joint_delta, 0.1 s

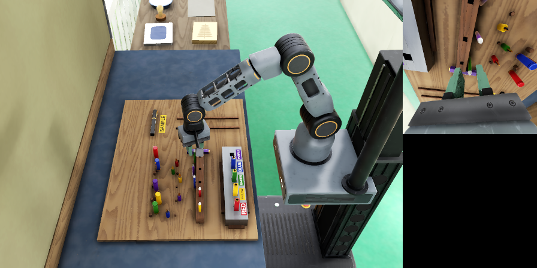R joints -9 21 104 0 55 -102, 497 71 94, 0 0 -100, 93 36 0, 27. Torso joints 500. Base. Camera 466 934 1088, 0 -68 -73, -100 0 -1

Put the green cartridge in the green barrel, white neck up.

R500507506500486500500 B500500500
